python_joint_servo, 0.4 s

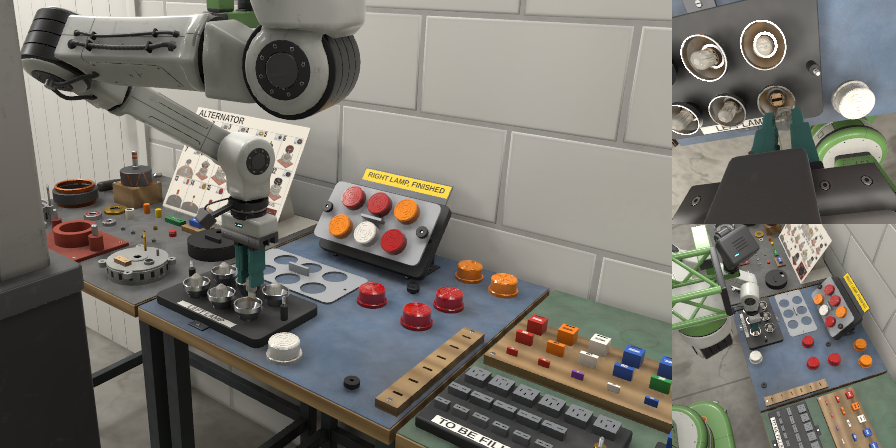R joints -109 93 126 118 -74 -57 -13, 497 274 106, 0 0 -100, 1 -100 0, 18. Torso joints 520. Base. Camera -261 -526 613, 73 59 -35, 63 -78 2
arm.servo_j([-1.901, 1.616, 2.196, 2.053, -1.296, -1.001, -0.231])
arm.gripper.move(0.018)
torso.move(0.520)
base.move(0.000, 0.000, 0.000)

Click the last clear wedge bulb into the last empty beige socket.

arm.servo_j([-1.906, 1.620, 2.192, 2.030, -1.312, -0.996, -0.198])
arm.gripper.move(0.000)
